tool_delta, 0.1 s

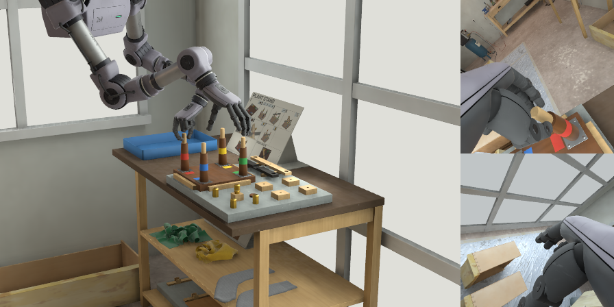R -7 481 2012, 0 100 0, 93 0 -36, 96, tips 15 -12 123, 26 105 124, 5 106 125, -16 106 122, -40 102 103. L -182 679 2706, 1 100 -1, 87 0 49, 22, tips 19 -28 124, 22 -67 125, 5 -64 125, -12 -43 56, -28 -40 51. Base. Camera 1716, 0 27 96, 100 0 0

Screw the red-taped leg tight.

R500500500 L499501465500500500514t498508500i501492500m500491500r500501505l500501504 B500500500
